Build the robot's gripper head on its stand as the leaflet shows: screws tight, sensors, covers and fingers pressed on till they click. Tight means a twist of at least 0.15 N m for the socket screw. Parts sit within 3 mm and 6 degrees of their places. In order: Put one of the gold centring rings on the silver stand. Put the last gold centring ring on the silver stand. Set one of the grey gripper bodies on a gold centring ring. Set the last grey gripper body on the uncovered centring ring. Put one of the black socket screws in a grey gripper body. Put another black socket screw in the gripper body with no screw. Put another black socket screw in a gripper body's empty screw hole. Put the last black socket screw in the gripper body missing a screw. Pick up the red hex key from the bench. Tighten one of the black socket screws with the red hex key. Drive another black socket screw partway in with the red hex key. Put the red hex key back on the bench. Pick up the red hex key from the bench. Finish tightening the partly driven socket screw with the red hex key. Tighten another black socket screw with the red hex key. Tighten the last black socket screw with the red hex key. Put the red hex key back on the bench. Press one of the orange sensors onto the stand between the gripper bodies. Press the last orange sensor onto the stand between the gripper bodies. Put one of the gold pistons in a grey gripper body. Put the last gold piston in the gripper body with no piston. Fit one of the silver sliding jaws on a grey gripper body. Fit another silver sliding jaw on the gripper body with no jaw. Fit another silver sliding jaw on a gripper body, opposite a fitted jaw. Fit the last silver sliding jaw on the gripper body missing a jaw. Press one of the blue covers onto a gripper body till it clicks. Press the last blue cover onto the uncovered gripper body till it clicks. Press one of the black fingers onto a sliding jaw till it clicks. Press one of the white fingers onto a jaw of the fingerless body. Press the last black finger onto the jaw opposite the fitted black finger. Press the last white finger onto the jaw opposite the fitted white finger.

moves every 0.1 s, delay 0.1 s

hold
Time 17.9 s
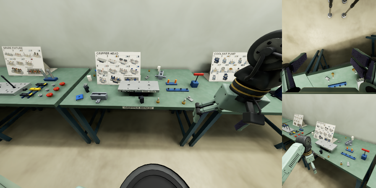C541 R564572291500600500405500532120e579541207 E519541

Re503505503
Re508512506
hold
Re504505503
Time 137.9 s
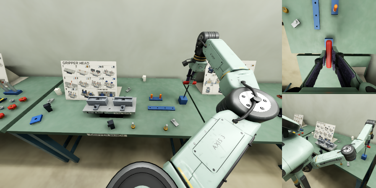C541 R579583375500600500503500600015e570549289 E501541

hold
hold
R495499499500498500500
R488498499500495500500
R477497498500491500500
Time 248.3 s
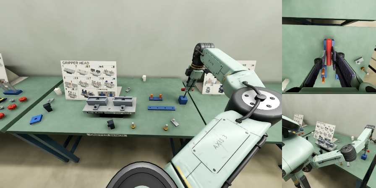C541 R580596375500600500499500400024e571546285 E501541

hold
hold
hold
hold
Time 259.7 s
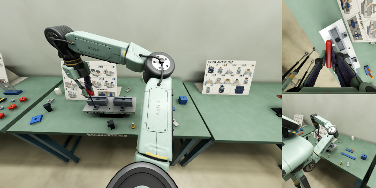C541 R427576343499600500559500581015e513536320 E501541

R500501500500553500500e498502502
R500500500499554500500e498500501
R500500500499554500500e497502502
R500500500500553500500
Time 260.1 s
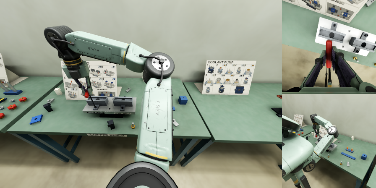C541 R427576343499600500600501504015e512537321 E501541

R499500500500554500500e498500500
R500500500500555500500e499500500
R500500500499554500500e499503502
R500500500499553500500e500499500
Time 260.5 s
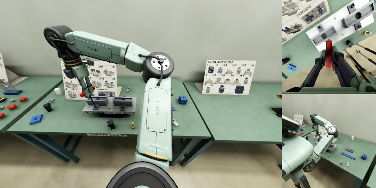C541 R427576343500600501579500438015e512536320 E501541

R500500500500550500500
R500500500500538500500
R500499500500525500500
R500496500500512500500
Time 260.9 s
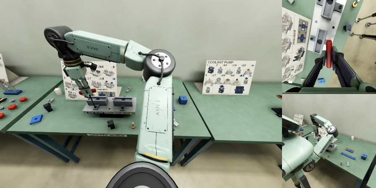C541 R427576343500600500520500402015e512534319 E501541

R500494500500500500500
R500494500500478500500
R500498500500457500500
R500500500500446500500e498520511
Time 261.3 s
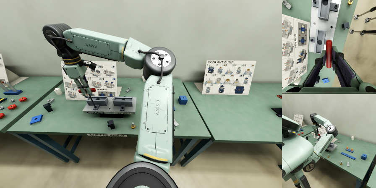C541 R427574343500600500532500405015e512535320 E501541

R500500500500445500500
R500500499500445499500e497512506
R500500499500444499500
R500500500500445500500
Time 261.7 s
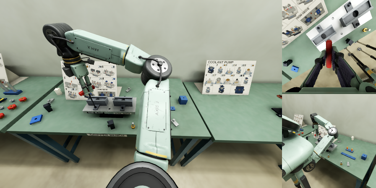C541 R427574343500600500586500449015e511540322 E501541

R500500500500446500500
R500500500500445500500
R500500499500444500500e500501501
R500500500500444500500
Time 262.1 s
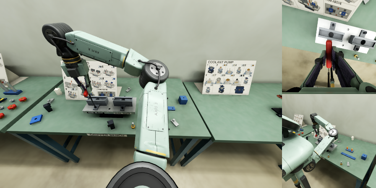C541 R427574343500600500596500528015e510545325 E501541

R501499500500444500500e502496498
R500500500500444500500
R500499500500445500500e501498499
R500500500500444500500e501498499
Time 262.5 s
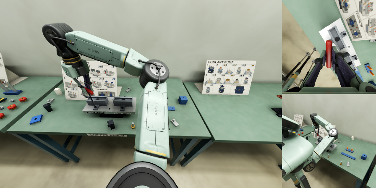C541 R427574343500600500545500589015e510545325 E501541

R501500500500445500500e501500500
R500500500500445500500e501499499
R500500501500445500500
R500500501500444500500e500500500
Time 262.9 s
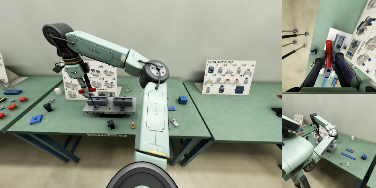C541 R427574343500600500456500590015e510545325 E501541

R500500500500445500500e500498500
R500499500500446500500e499499500
R500500500500445500500e500499500
R500500501500444500500
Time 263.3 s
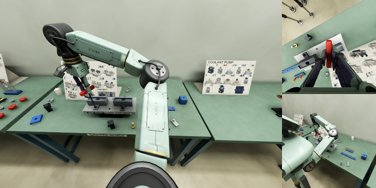C541 R427574343500600500404500529015e510544325 E501541

R500499500500444500500e500498499
R500500500500445500500e500498499
R500499500501448500500
R500502500500467500500
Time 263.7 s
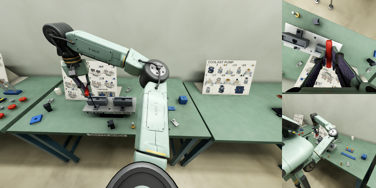C541 R427574343500600500409500458015e510544325 E501541

R500503500
R500504500
R500505500
R500503500500500500500
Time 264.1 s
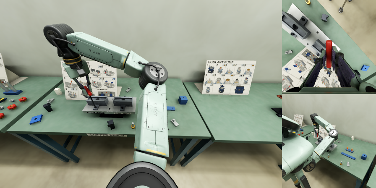C541 R427575343500600500425500434015e510547326 E501541

R500501500
hold
hold
R500500500500522500500
R500500500500545500500
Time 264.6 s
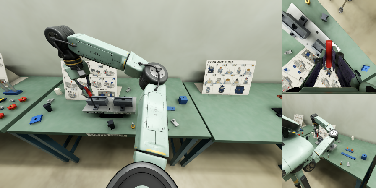C541 R427576343500600500423500436015e510546325 E501541

R500500500500554500500
R500500500500555500500
R500500499500555500500
R500500499500555500500
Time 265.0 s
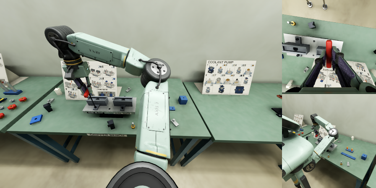C541 R427576343500600500400500500015e511542323 E501541

R500500499500555500500
R500500500500554500500e501493497
R500500500500554500500e500498499
R500500500500556500500e499502501
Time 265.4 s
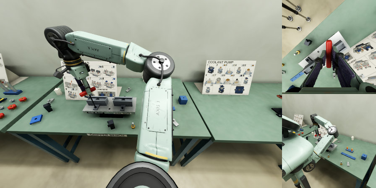C541 R427576343500600500431499573015e513537321 E501541

R500500500500555500500
R500500500500555500500e499500500
R500500500500554500500
R500500500500554500500e499501501
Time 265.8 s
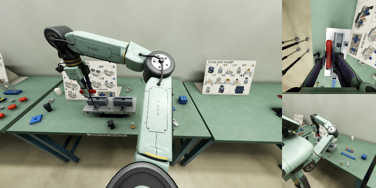C541 R427576343500600500517500598015e512535320 E501541

R500500499500554500500e500501501
R500500500500553500500e499503502
R500500500499547500500e499501501
R500500500499540500500
